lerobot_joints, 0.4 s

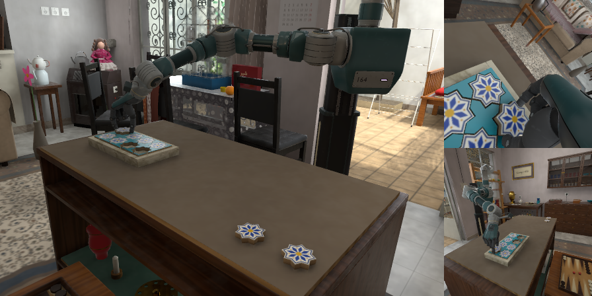R joints 81 116 -107 64 -114 53 -103, 64 -845 880, 0 0 -100, -37 -93 0, 30, tips 15 16 124, 15 77 125, 7 45 63, -10 42 56, -22 42 51. Torso joints 668. Base. Camera 1244 -551 1229, -94 5 -33, 4 100 3
{"j1.pos": 81.1, "j2.pos": 115.6, "j3.pos": -107.4, "j4.pos": 64.5, "j5.pos": -114.1, "j6.pos": 53.4, "j7.pos": -103.5, "grip.pos": 32, "thumb_x.pos": 14.7, "thumb_y.pos": 15.5, "thumb_z.pos": 124.3, "index_x.pos": 14.9, "index_y.pos": 76.9, "index_z.pos": 125.4, "middle_x.pos": 6.6, "middle_y.pos": 44.6, "middle_z.pos": 63.3, "ring_x.pos": -9.7, "ring_y.pos": 42.3, "ring_z.pos": 56.3, "little_x.pos": -21.9, "little_y.pos": 41.7, "little_z.pos": 51.3, "t1.pos": 668.1, "forward.pos": 0.0, "left.pos": 0.0, "turn_left.pos": 0.0}

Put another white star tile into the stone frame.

{"j1.pos": 81.1, "j2.pos": 115.6, "j3.pos": -107.4, "j4.pos": 64.4, "j5.pos": -114.0, "j6.pos": 53.5, "j7.pos": -103.5, "grip.pos": 36, "thumb_x.pos": 14.6, "thumb_y.pos": 11.8, "thumb_z.pos": 124.3, "index_x.pos": 15.1, "index_y.pos": 80.4, "index_z.pos": 125.3, "middle_x.pos": 6.6, "middle_y.pos": 44.7, "middle_z.pos": 63.2, "ring_x.pos": -9.8, "ring_y.pos": 41.6, "ring_z.pos": 56.5, "little_x.pos": -21.2, "little_y.pos": 40.9, "little_z.pos": 52.1, "t1.pos": 668.1, "forward.pos": 0.1, "left.pos": 0.0, "turn_left.pos": 0.0}
